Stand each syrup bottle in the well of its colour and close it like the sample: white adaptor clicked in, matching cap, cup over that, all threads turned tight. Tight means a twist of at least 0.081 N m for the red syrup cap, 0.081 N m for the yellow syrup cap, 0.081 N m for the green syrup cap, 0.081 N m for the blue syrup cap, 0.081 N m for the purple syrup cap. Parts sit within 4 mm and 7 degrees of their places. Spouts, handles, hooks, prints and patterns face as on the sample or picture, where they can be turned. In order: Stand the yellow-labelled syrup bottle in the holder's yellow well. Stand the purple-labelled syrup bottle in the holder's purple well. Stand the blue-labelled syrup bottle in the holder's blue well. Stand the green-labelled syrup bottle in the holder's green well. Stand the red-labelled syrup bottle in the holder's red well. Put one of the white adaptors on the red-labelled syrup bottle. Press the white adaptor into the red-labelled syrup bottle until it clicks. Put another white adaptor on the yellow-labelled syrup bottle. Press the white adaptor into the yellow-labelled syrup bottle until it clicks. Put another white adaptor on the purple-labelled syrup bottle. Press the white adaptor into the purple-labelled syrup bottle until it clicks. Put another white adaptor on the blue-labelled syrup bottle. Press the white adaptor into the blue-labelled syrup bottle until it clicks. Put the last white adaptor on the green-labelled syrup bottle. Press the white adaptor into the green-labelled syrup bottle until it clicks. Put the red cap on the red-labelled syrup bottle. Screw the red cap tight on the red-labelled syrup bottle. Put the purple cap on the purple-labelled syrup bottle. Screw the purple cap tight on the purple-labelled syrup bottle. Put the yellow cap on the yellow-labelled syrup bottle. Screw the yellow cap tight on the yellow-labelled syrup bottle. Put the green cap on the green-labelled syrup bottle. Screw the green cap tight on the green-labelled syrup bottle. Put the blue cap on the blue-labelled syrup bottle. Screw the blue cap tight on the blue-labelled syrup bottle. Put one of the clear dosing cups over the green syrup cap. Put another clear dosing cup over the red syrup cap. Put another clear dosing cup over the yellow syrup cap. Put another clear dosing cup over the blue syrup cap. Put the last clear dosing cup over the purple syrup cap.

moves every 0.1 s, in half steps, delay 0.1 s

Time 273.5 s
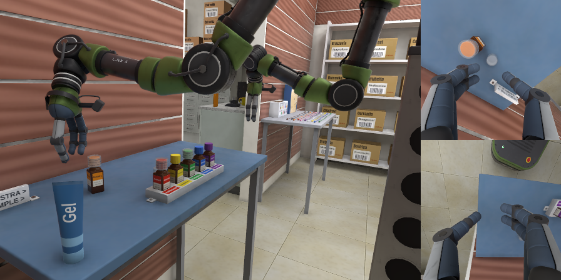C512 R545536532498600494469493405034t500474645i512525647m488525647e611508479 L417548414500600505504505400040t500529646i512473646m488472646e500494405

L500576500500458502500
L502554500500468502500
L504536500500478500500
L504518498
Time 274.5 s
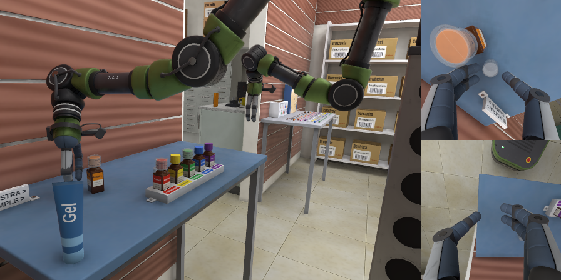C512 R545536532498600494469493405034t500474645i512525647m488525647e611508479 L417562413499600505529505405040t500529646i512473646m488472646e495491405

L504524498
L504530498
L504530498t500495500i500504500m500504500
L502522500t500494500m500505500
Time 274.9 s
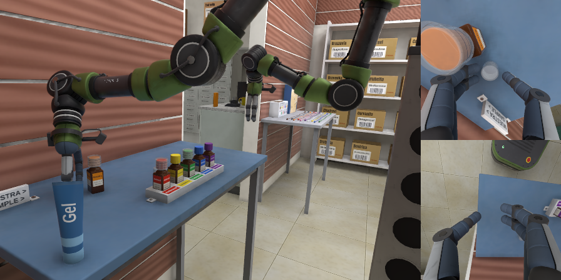C512 R545536532498600494469493405034t500474645i512525647m488525647e611508479 L417567413499600505529505405040t500529646i512473646m488472646e495490406

L502514500i500505500
Lt500495500i500505500m500505500
Lt500498499i500501500m500501500
Lt500493498i500504499m500504499
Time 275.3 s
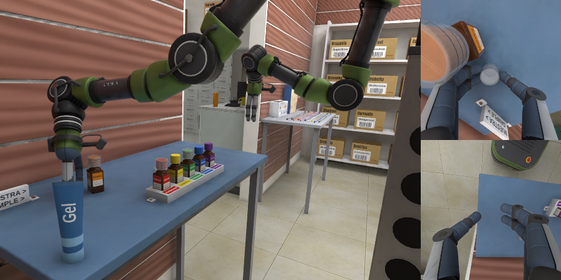C512 R544536532498600494469493405034t500474645i512525647m488525647e611508479 L417569413499600505529505405028t500523646i512478646m488478646e493490406

Lt500489496i500507498m500507498
Lt500487496i500510497m500510497
hold
Li500510497m500510497
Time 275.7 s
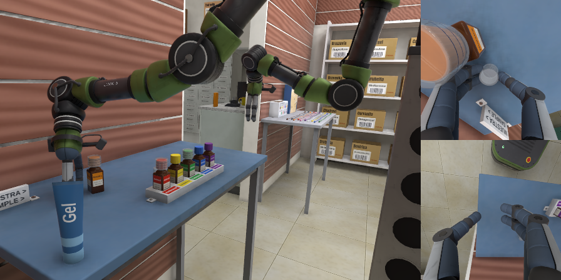C512 R544536532498600494469493405034t500474645i512525647m488525647e611508479 L417569413499600505529505405024t500519645i512479646m488478646e494490406

L504496500
hold
Li500510497m500510497
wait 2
L504480500500502500500
L504462500500508500500
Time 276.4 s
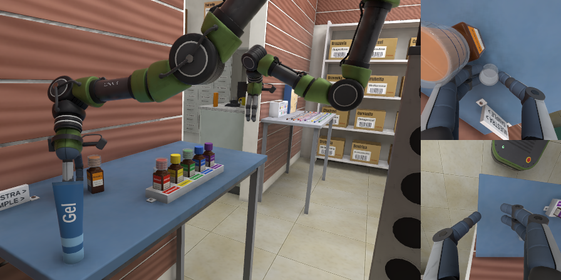C512 R544536532498600494469493405034t500474645i512525647m488525647e611508479 L417569413499600505529505405024t500519645i512479646m488479646e494490406

L504434500500518502500
L506412500500526502500
L512394503500532500500
L520388506500534500500
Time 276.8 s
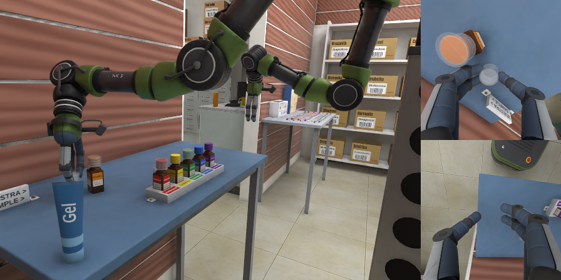C512 R544536532498600494469493405034t500474645i512525647m488525647e611508479 L418558413499600505519505402024t500519645i512479646m488479646e498493405

L527400508500536500500
L537418513500536500500
L553448516500536500500
L570472523500536498500
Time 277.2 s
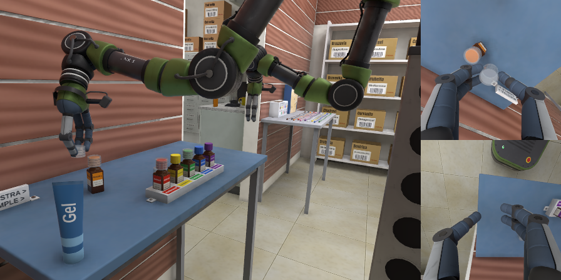C512 R545536532498600494469493405034t500474645i512525647m488525647e611508479 L422541415499600505498505400024t500519645i512479646m488479646e504496405

L592490531500536498500
L610496536500534500500
L619498539500534500500
L623498542500536500500
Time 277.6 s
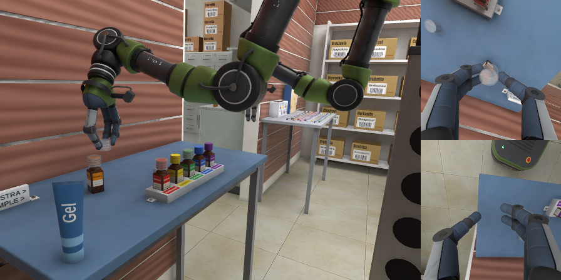C512 R544536532498600494469493405034t500474645i512525647m488525647e611508479 L438539421501600505477505403024t500519645i512479646m488479646e517503403

L623496542500536500500
L623498542500536498500
L621498539500534498500
L614500537500534498500
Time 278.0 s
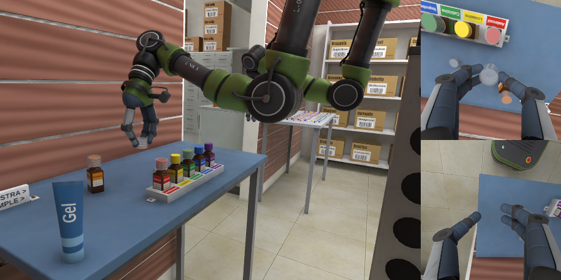C512 R545536532498600494469493405034t500474645i512525647m488525647e611508479 L459539428502600505457505410024t500519645i512479646m488479646e535507399

L600504532500536500500
L582510526500534500500
L555516516500526498500
L531520510502518498500
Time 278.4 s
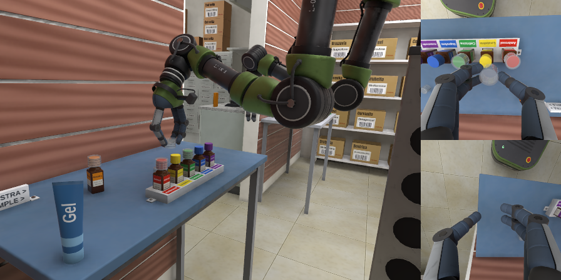C512 R545536532498600494469493405034t500474645i512525647m488525647e611508479 L476540433502600503439504421024t500519645i512479646m488479646e547509393

L514516503
hold
hold
hold
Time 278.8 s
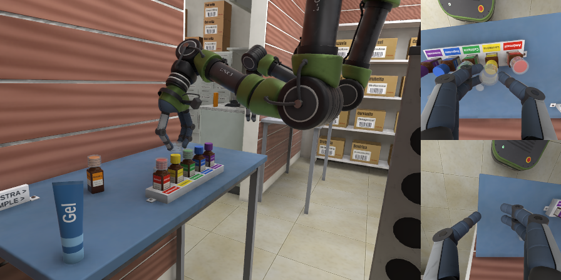C512 R545536532498600494469493405034t500474645i512525647m488525647e611508479 L478543434503600504435505425024t500519645i512479646m488479646e550509390

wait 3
L500500498
hold
Lt500491497i500511497
hold
hold
L500506498
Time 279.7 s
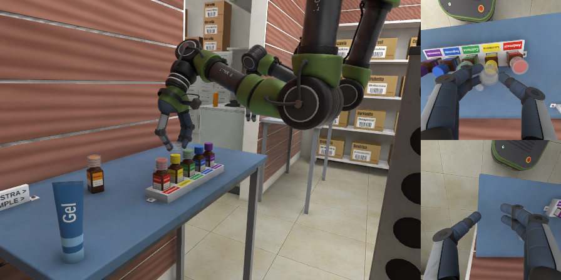C512 R545536532498600494469493405034t500474645i512525647m488525647e611508479 L478543434504600504435506425024t500520645i512479646m488479646e550509390

L498512498
L500520498
L500524498
L502528498
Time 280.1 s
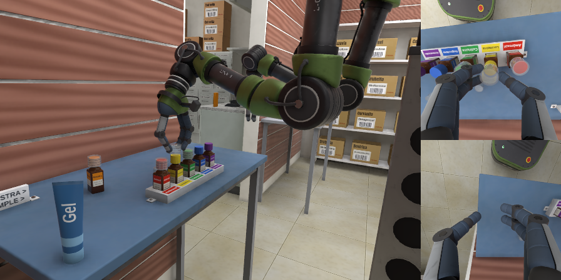C512 R545536532498600494469493405034t500474645i512525647m488525647e611508479 L478545434504600504435506424024t500520645i512479646m488479646e550509390

L502530498
L502528498
L500518500
hold
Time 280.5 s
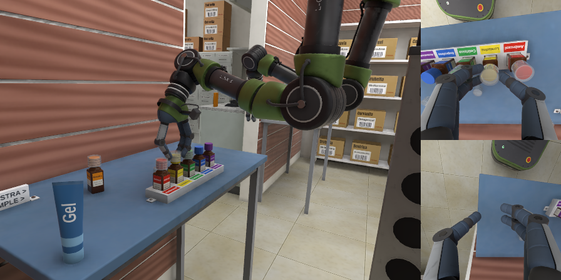C512 R545536532498600494469493405034t500474645i512525647m488525647e611508479 L478549434504600504435506424024t500520645i512480646m488479646e551509389

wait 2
Lt500492498i500507498m500507498
Lt500497499i500502499m500502499
L502496500t500501500i500499500m500499500
L502494500t500502500i500498500m500498500
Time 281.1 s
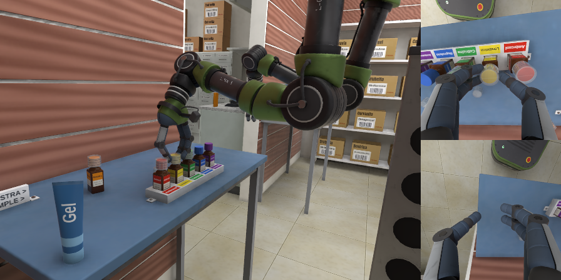C512 R545536532498600494469493405034t500474645i512525647m488525647e611508479 L478551434504600504435506425025t500521645i512479646m488479646e551509389

L500482500500506500500t500503500i500497500m500497500
L500468502500512500500t500504500i500496500m500496500
L493460512500518500500t500506500i500495500m500495500
L486460525500522500500
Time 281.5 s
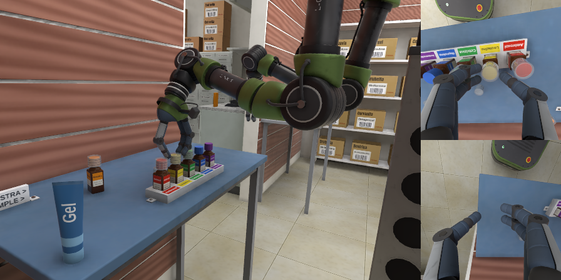C512 R545536532498600494469493405034t500474645i512525647m488525647e611508479 L477547434504600504432506427032t500525645i512476646m488475646e551509389

L473476544500524500500
L463496563500526500500
L452518579500526500500
L447536588500526500500
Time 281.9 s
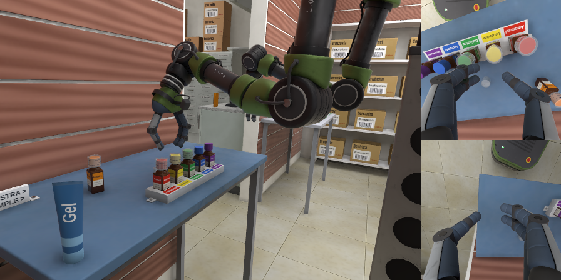C512 R545536532498600494469493405034t500474645i512525647m488525647e611508479 L473544441504600503423506436039t500529645i512473646m488472646e546509393

L449550584500524502500
L456560575500524502500
L468562556502526502500
L479560537502524500500
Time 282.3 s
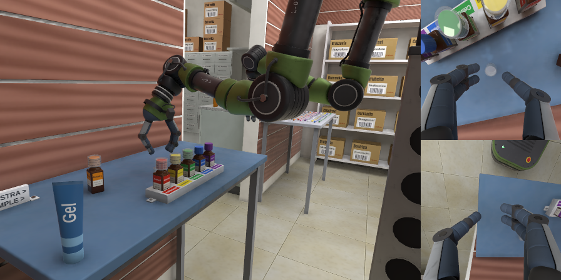C512 R545536533498600494469493405034t500474645i512525647m488525647e611508479 L464553457505600502413505450039t500529645i512473646m488472646e537508403

L489550519502520500500
L495538508
L500522502502506502500
hold
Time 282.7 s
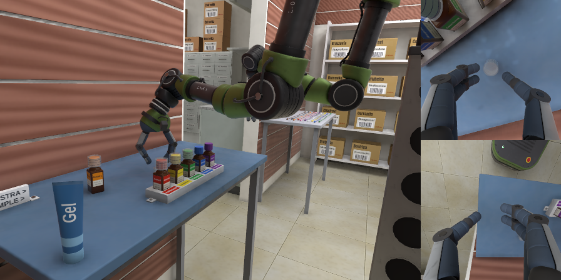C512 R545536532498600494469493405034t500474645i512525647m488525647e611508479 L461561460505600501409506460039t500529645i512473646m488472646e535507405

hold
hold
L502512498
L502524498
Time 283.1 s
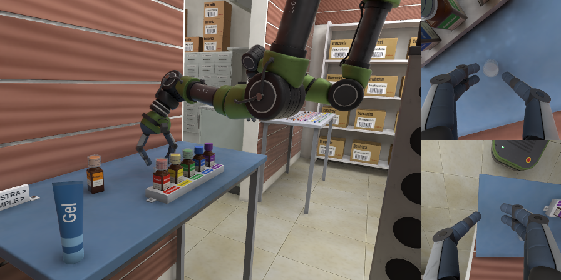C512 R545536532498600494469493405034t500474645i512525647m488525647e611508479 L461562460505600502408505461039t500529645i512473646m488472646e536507404

L502532498
L500530498t500496500i500503500m500503500
L500522498i500504500m500504500
L500514498t500496500
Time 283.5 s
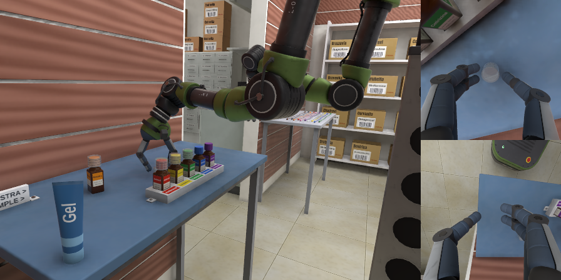C512 R545536532498600494469493405034t500474645i512525647m488525647e611508479 L461568460505600502408505461037t500527645i512473646m488473646e536507404

Lt500496500i500504500m500504500
Lt500496500i500504500m500504500
hold
Lt500497500
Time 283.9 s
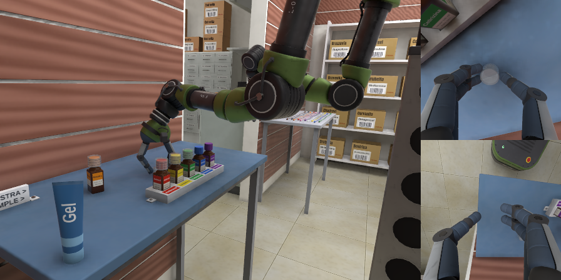C512 R545536532498600494469493405034t500474645i512525647m488525647e611508479 L461569460505600502408505460028t500523645i512478646m488478646e536507404

Lt500493498i500505499m500505499
L502496500t500488495i500509497m500509497
L502484500
L504466498t500489496i500510497m500511497
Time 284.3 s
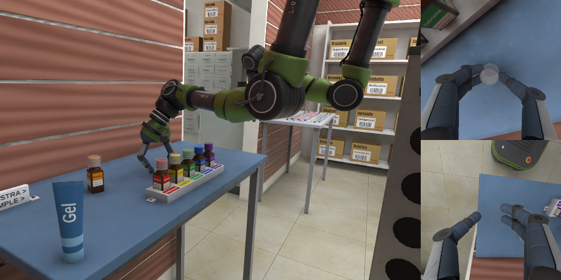C512 R545536532498600494469493405034t500474645i512525647m488525647e611508479 L461569460505600502408505460024t500520644i512479646m488478646e536507404

L512444499
L524426498
L546414500m500510497
L566410499
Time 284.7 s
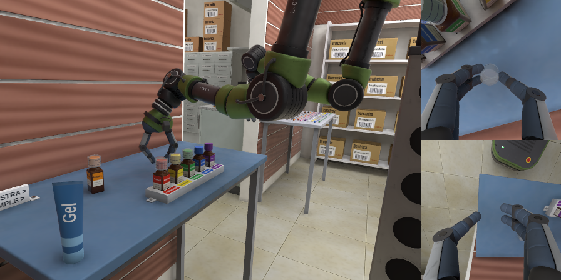C512 R545536532498600494469493405034t500474645i512525647m488525647e611508479 L463561460504600502408505460024t500520644i512480646m488479646e537507404

L584414498
L594424497
L596440497
L592454499
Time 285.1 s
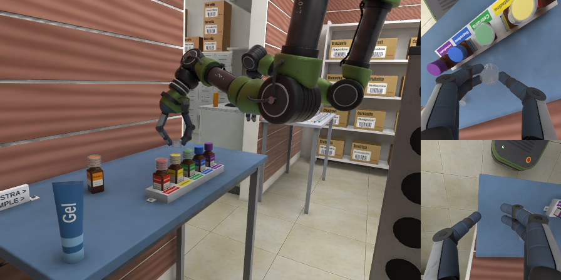C512 R545536532498600494469493405034t500474645i512525647m488525647e611508479 L478545460504600502408505460024t500520644i512480646m488479646e542508399

L580472498
L564488499
L542506499
L524516500
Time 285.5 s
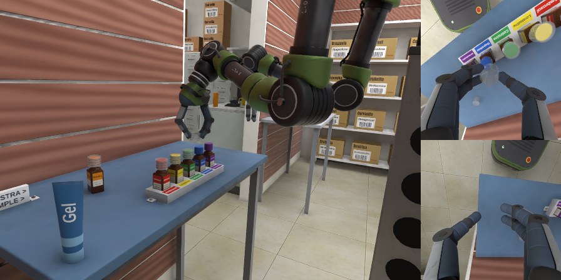C512 R545536532498600494469493405034t500474645i512525647m488525647e611508479 L491540460504600502408505461024t500520644i512480646m488479646e547509395

L510516499
hold
hold
L502498498
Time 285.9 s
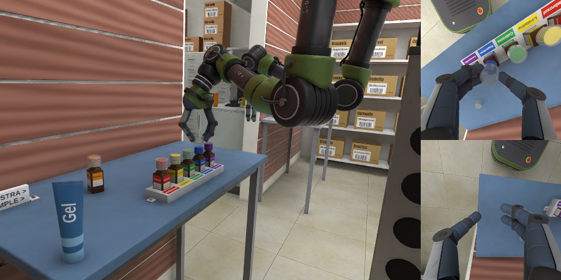C512 R545536533498600494469493405034t500474645i512525647m488525647e611508479 L493543460505600502408505460024t500520644i512480646m488479646e548509393

hold
L502500498
L502504500
L500512500
L500518500
L500524498
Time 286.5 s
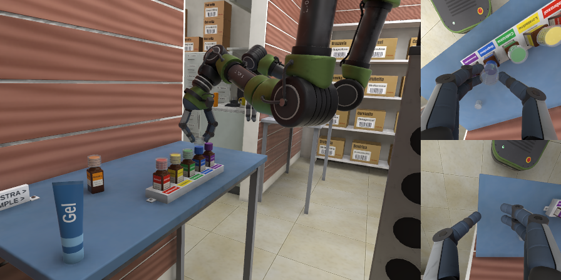C512 R545536532498600494469493405034t500474645i512525647m488525647e611508479 L493544460505600502408505460024t500520644i512480646m488479646e548509393

L502528498
L502530498
L502524500
L502516500
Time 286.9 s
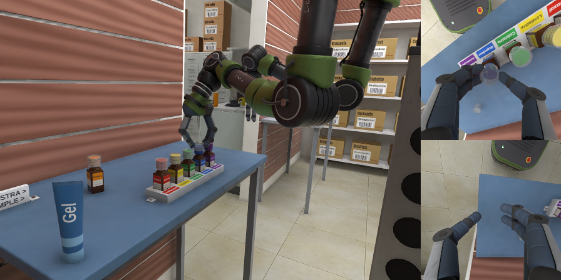C512 R545536532498600494469493405034t500474645i512525647m488525647e611508479 L493548460505600502408505460024t500520644i512480646m488479646e548509392

L502508498
hold
hold
Lt500492498i500507498m500508498
